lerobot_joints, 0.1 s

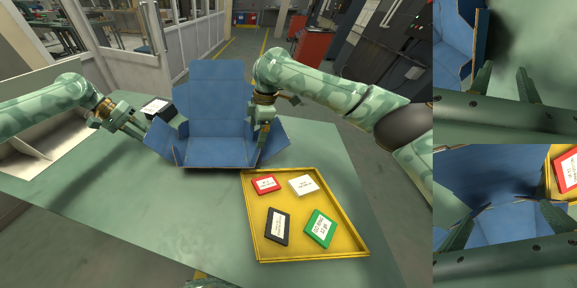R joints 98 26 -79 81 131 -125 9, 562 -140 103, -5 -1 -100, -100 0 5, 110. L joints 94 54 -84 79 146 -90 46, 568 261 86, 0 -60 -80, 0 80 -60, 40. Torso joints 255. Base. Head 0 46. Camera 182 0 440, 69 0 -72, 0 -100 0
{"right_j1.pos": 97.7, "right_j2.pos": 26.2, "right_j3.pos": -79.2, "right_j4.pos": 81.3, "right_j5.pos": 131.5, "right_j6.pos": -125.3, "right_j7.pos": 8.9, "right_grip.pos": 100, "left_j1.pos": 93.7, "left_j2.pos": 54.2, "left_j3.pos": -83.6, "left_j4.pos": 78.8, "left_j5.pos": 146.4, "left_j6.pos": -89.8, "left_j7.pos": 46.0, "left_grip.pos": 37, "t1.pos": 254.9, "forward.pos": 0.0, "left.pos": 0.0, "turn_left.pos": 0.0, "pan.pos": 0.0, "tilt.pos": 46.0}

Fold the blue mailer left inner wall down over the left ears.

{"right_j1.pos": 96.6, "right_j2.pos": 26.6, "right_j3.pos": -78.9, "right_j4.pos": 82.9, "right_j5.pos": 130.3, "right_j6.pos": -124.2, "right_j7.pos": 8.9, "right_grip.pos": 91, "left_j1.pos": 93.7, "left_j2.pos": 54.1, "left_j3.pos": -83.6, "left_j4.pos": 78.6, "left_j5.pos": 146.5, "left_j6.pos": -89.8, "left_j7.pos": 46.0, "left_grip.pos": 37, "t1.pos": 254.7, "forward.pos": 0.0, "left.pos": 0.0, "turn_left.pos": 0.0, "pan.pos": 0.1, "tilt.pos": 46.0}
